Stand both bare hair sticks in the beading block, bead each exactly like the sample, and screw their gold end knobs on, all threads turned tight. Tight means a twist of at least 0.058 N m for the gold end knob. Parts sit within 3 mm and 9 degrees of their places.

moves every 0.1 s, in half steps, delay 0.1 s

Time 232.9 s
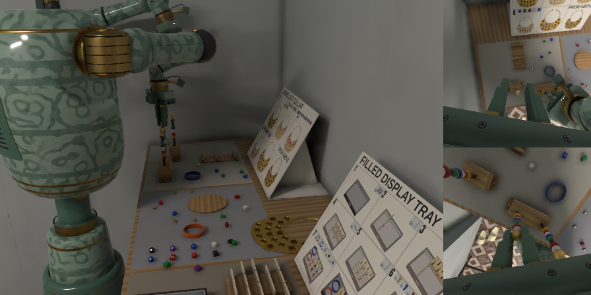C519 R441603622500600500564500423014e482530564 L461547660538592491475500403026e369516663

R500500500500612500500
R500500500500612500500
R500500500500612500500
R500500500500610500500
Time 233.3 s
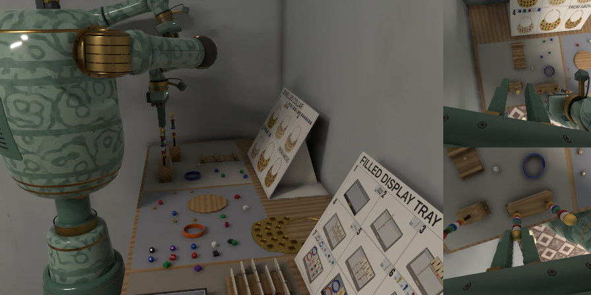C519 R441603622500600500478500402014e482535563 L461547660538592491475500403026e369516663

R500500500500608500500
R500498500502596499500
R499500498502576499500
R500500500500544500500
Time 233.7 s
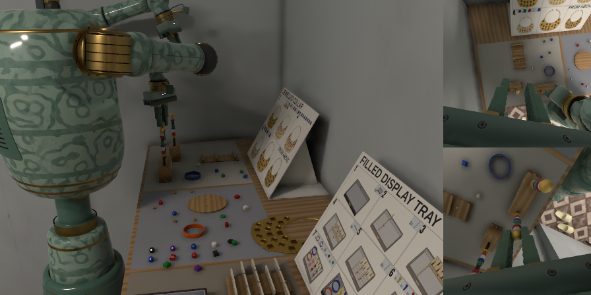C519 R441603622500600500425500434014e482539562 L461547660538592491475500403026e369516663

R500500500500516500500
hold
hold
R499500498500500500511
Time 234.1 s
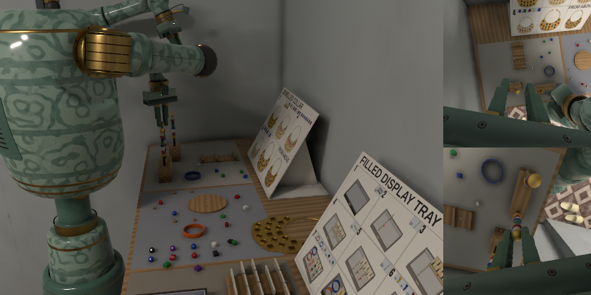C519 R441603622500600500417500444014e482540562 L461547660538592491475500403026e369516663

hold
R499498498500496500500
R500498500500472500500
R500498500500444500500
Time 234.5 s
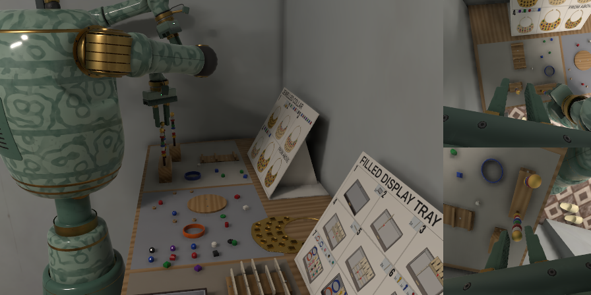C519 R441603622500600500419500442025e482540562 L461547660538592491475500403026e369516663

R499500498500418500500
R499500498500402500500
R499498498500396500500e501484502
R499498498500394500500
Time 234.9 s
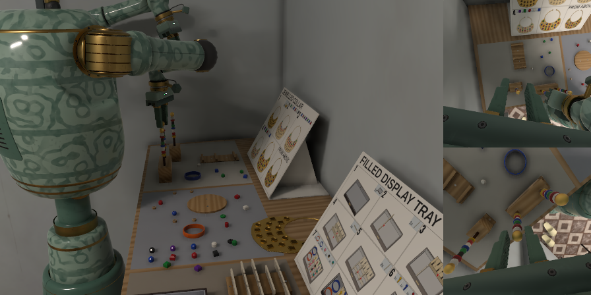C519 R441603622500600500467500406025e482536563 L461547660538592491475500403026e369516663

R500500497500394500500
R500500500500394500500
R500498500500392500500
R499498498500392500500
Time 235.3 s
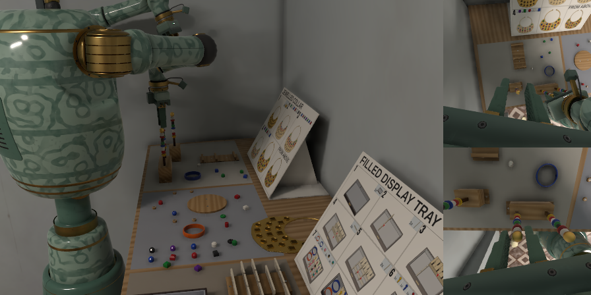C519 R441603622500600500543500410025e482532563 L461547660538592491475500403026e369516663

R499498498500394500500
R499498498500394500500
R500498500500394500500
R499500498500394500500
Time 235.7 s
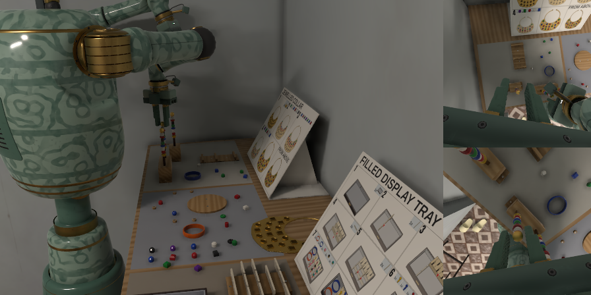C519 R441603622501600500597499475025e481527565 L461547660538592491475500403026e369516663

R500498500500394500500
R499500498500392500500
R500498500500392500500
R499500498500394500500
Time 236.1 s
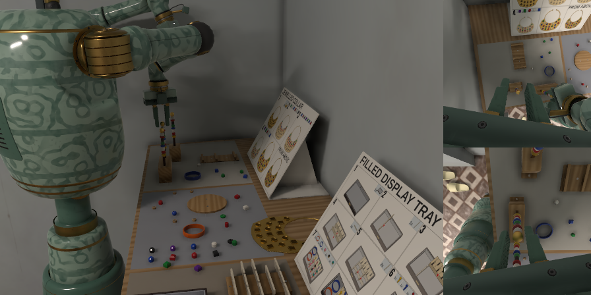C519 R441603622501600500591499542025e480524565 L461547660538592491475500403026e369516663

R500498500500394500500
R499498498500394500500
R499498498500394500500
R500500500500392500500
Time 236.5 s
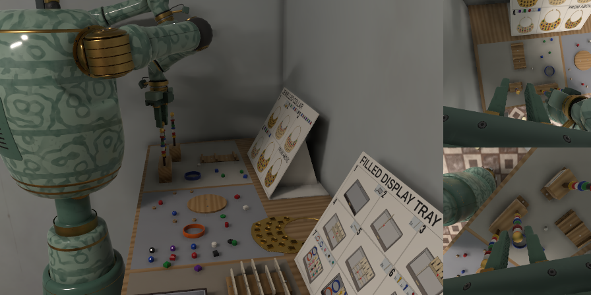C519 R441603622501600500536499593025e479521566 L461547660538592491475500403026e369516663

R500500500498392501500
R500498500500394500500
R499498498500394500500
R499500498500394500500
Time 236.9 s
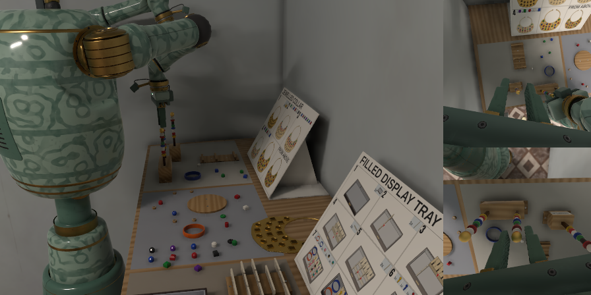C519 R441603622500600500460500592025e479519566 L461547660538592491475500403026e369516663

R499500498500394500500
R499498498500396500500
R500498500500408500500
R500500500500426500500
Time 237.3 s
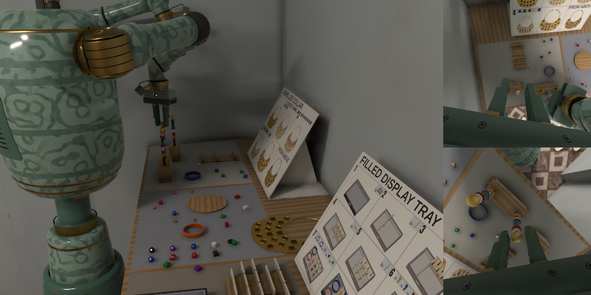C519 R441603622500600500408500539025e478517567 L461547660538592491475500403026e369516663

R502500499500456500500
hold
hold
hold
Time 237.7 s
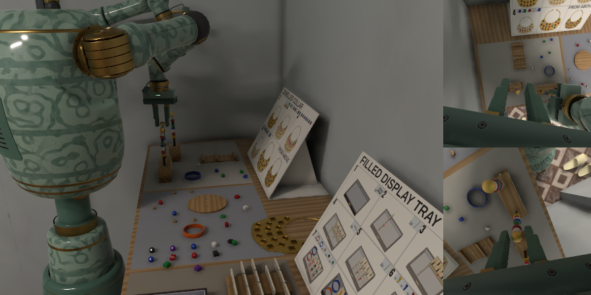C519 R441603622500600500401500513025e478517567 L461547660538592491475500403026e369516663

R499498498500502500482
hold
hold
hold
R500500500500514500500
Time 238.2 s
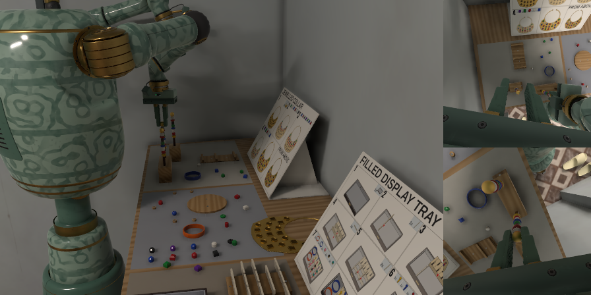C519 R441603622500600500401500514014e478517567 L461547660538592491475500403026e369516663

R500500500500540500500e501510502
R499500498500570500500
R499500498500592500500
R499500498500602500500
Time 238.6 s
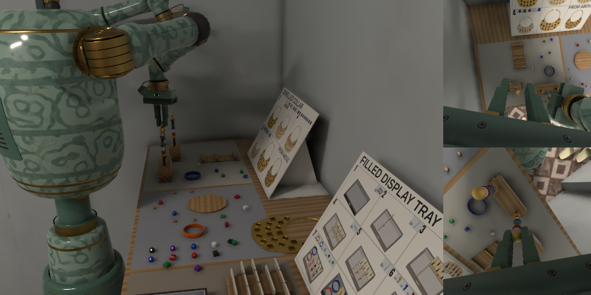C519 R441603622500600500409500540014e478518566 L461547660538592491475500403026e369516663

R500500500499606498500
R500500500500606500500
R499500498500606500500
R499500498500606500500
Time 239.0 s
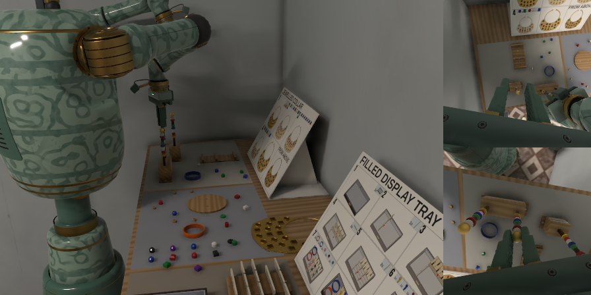C519 R441603622500600500461500592014e479519566 L461547660538592491475500403026e369516663

R499500498500606500500
R500500500500606500500
R502500499500606500500
R502500499500608500500
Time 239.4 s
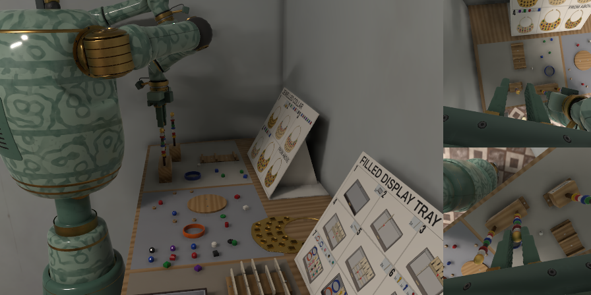C519 R441603622500600500536500593014e479521566 L461547660538592491475500403026e369516663

R499500498500606500500
R499500498500606500500
R499500498500606500500e506520495
R500500500500606500500
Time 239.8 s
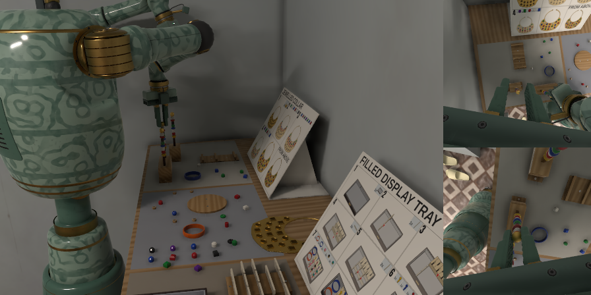C519 R441603622500600500591500541014e480524565 L461547660538592491475500403026e369516663

R500500500500606500500
R500500500500608500500
R499500498500606500500
R499500498500606500500
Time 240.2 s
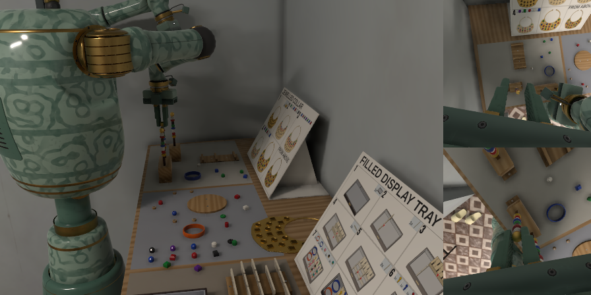C519 R441603622500600500594500465014e481528564 L461547660538592491475500403026e369516663

R499500498500606500500
R500500500500606500500
R500500500500606500500
R500500500500608500500
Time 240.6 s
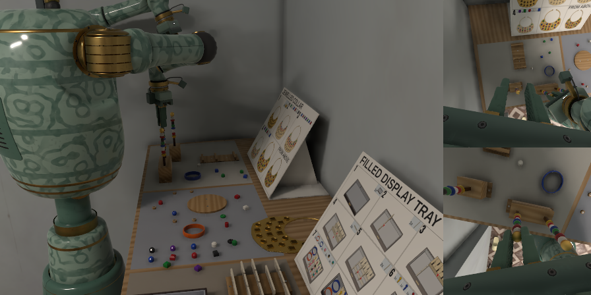C519 R441603622500600500543500410014e482531563 L461547660538592491475500403026e369516663

R499500498500608500500
R499500498500606500500
R500500500500606500500
R500500500500598500500
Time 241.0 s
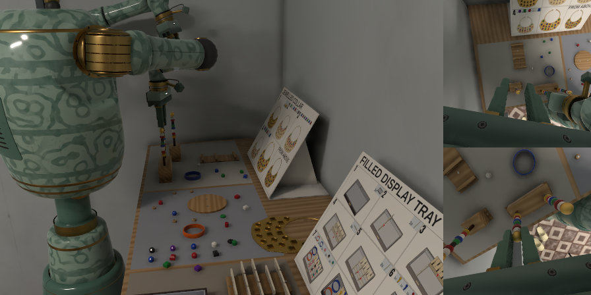C519 R441603622500600500467500406014e482536563 L461547660538592491475500403026e369516663

R500500500500584500500
R500498500500558500500
R500498500500528500500
hold
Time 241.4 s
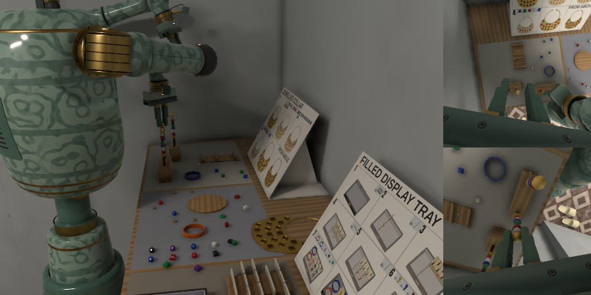C519 R441603622500600500419500441014e482540562 L461547660538592491475500403026e369516663

hold
R499500498500498500512
hold
hold
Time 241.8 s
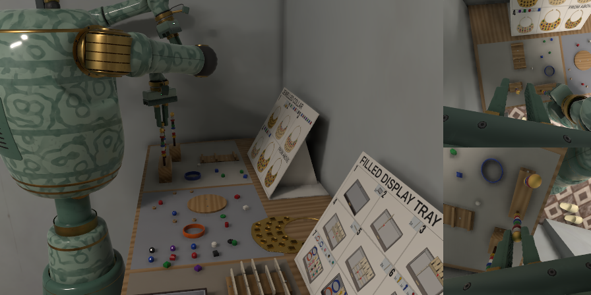C519 R441603622500600500418500443022e482540562 L461547660538592491475500403026e369516663

hold
R500498500502496499500
R500498500502472499500
R499498498500444500500
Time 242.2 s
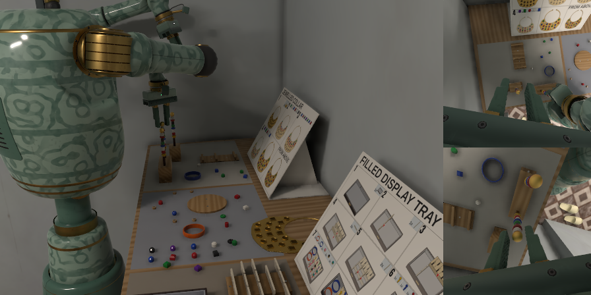C519 R441603622501600500420501441026e482540562 L461547660538592491475500403026e369516663

R499500498500418500500
R499500498500402500500
R500498497500396500500
R500498497500394500500
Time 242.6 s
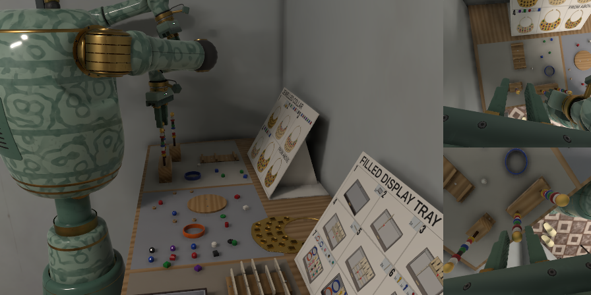C519 R441603622500600500469500405026e482536563 L461547660538592491475500403026e369516663

R500500500500394500500
R500500500500394500500
R500498500500394500500
R499498498500392500500
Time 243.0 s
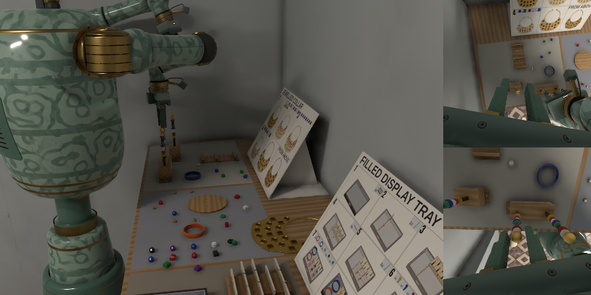C519 R441603622500600500552500415026e482530564 L461547660538592491475500403026e369516663

R499498498500392500500
R499498498500394500500
R499500498500394500500
R500498500500394500500
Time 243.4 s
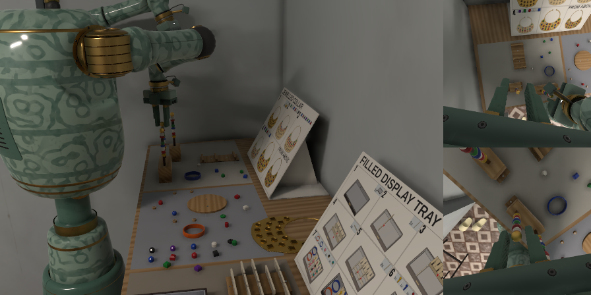C519 R441603622500600500597500476026e481526565 L461547660538592491475500403026e369516663

R500498500500394500500
R500498500500394500500
R499500498500394500500e498494501
R499500498500394500500
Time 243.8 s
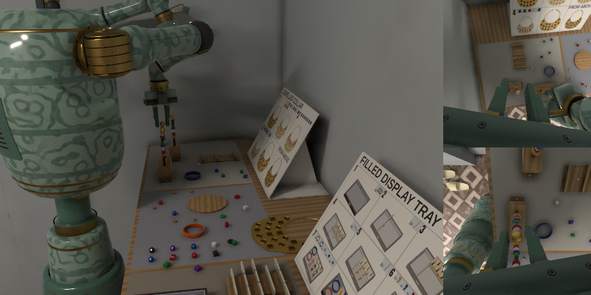C519 R441603622500600500591500542026e480524565 L461547660538592491475500403026e369516663

R499500498500392500500
R500498500500392500500
R499498498500394500500
R500498500501394502500
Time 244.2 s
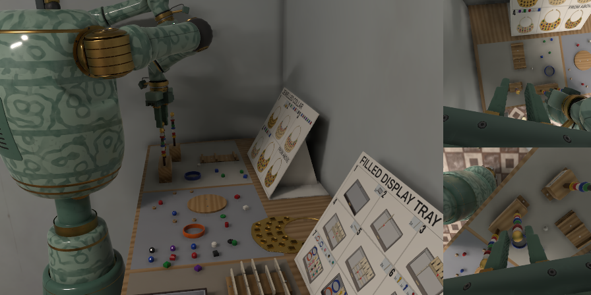C519 R441603622501600500535500594026e479522566 L461547660538592491475500403026e369516663

R499500498500394500500
R502500499500394500500
R499498498500394500500
R500498500500394500500
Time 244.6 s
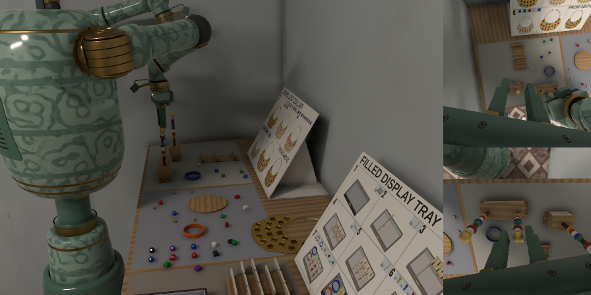C519 R441603622500600500459500591026e479519566 L461547660538592491475500403026e369516663

R499498498500392500500
R499500498500396500500
R499500498500408500500
R500500500500426500500
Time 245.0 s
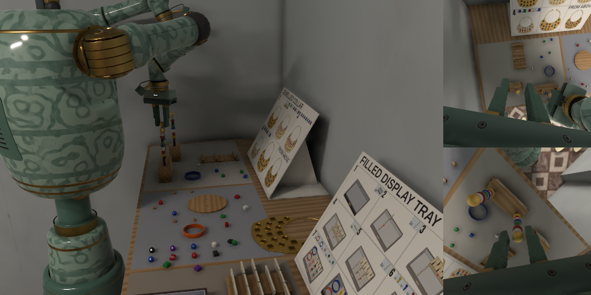C519 R441603622500600500408500538026e478518566 L461547660538592491475500403026e369516663

R500498500500458500500
hold
R499498498500498500500
hold
